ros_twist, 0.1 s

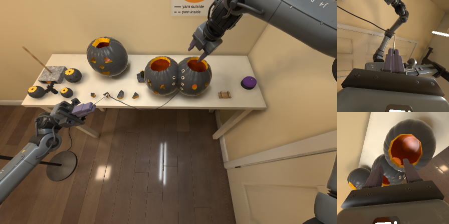R 669 -249 245, 38 13 -91, -79 -47 -40, 54. L 501 197 238, -13 -92 38, 18 35 92, 2. Base. Camera 222 -15 633, 45 -11 -89, -24 -97 0

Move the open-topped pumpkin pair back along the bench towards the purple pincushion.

right_twist: {linear: {x: -0.004, y: 0.049, z: 0.027}, angular: {x: 0.32, y: 0.04, z: -1.88}}
right_gripper: {position: 0.087}
left_twist: {linear: {x: 0.076, y: -0.112, z: 0.028}, angular: {x: -0.41, y: -0.04, z: 0.03}}
left_gripper: {position: 0.000}
cmd_vel: {linear: {x: 0.000, y: 0.000}, angular: {z: 0.00}}
